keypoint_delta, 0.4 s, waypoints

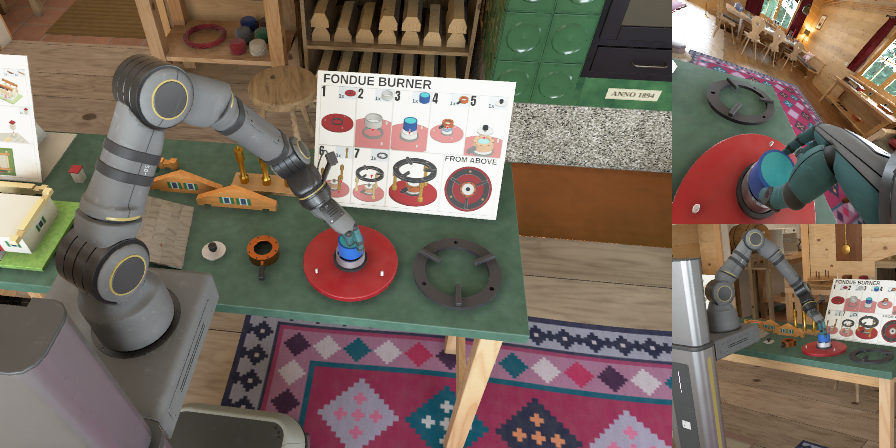R 4 859 737, 20 97 15, 60 0 -80, 31, tips 12 10 104, 12 69 105, 5 38 53. Base. Camera 936, -2 74 67, 100 3 0

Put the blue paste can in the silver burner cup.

R500512500508499488490499512t501514498i501485498m500500500
